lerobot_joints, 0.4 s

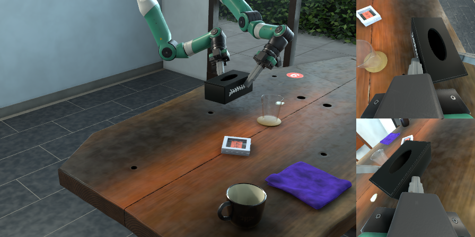R joints -51 16 101 125 94 -94, 400 -26 94, 76 -37 -54, -60 -70 -38, 0. L joints -1 56 40 -137 92 111, 516 23 101, 3 -68 -73, -96 -22 16, 0. Torso joints 193. Base. Camera 1791 -909 671, -81 40 -42, 44 90 0
{"right_j1.pos": -50.6, "right_j2.pos": 15.7, "right_j3.pos": 101.5, "right_j4.pos": 124.7, "right_j5.pos": 93.8, "right_j6.pos": -93.6, "right_grip.pos": 0, "left_j1.pos": -1.3, "left_j2.pos": 56.2, "left_j3.pos": 39.9, "left_j4.pos": -137.3, "left_j5.pos": 91.6, "left_j6.pos": 110.8, "left_grip.pos": 0, "t1.pos": 193.3, "forward.pos": 0.0, "left.pos": 0.0, "turn_left.pos": 0.0}

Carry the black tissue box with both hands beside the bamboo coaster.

{"right_j1.pos": -50.0, "right_j2.pos": 15.6, "right_j3.pos": 101.5, "right_j4.pos": 124.9, "right_j5.pos": 92.1, "right_j6.pos": -93.8, "right_grip.pos": 0, "left_j1.pos": -1.7, "left_j2.pos": 56.3, "left_j3.pos": 38.9, "left_j4.pos": -136.6, "left_j5.pos": 92.2, "left_j6.pos": 110.5, "left_grip.pos": 0, "t1.pos": 193.4, "forward.pos": -19.2, "left.pos": 55.6, "turn_left.pos": -0.4}
